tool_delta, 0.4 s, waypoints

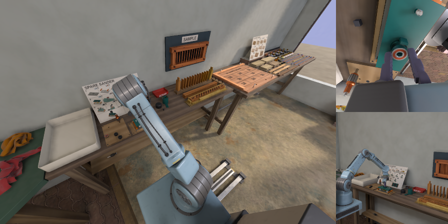R -197 616 602, 0 100 0, 89 0 -46, 28. Base. Camera 687, 0 70 72, 100 0 0

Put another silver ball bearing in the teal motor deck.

R500500506500500500472
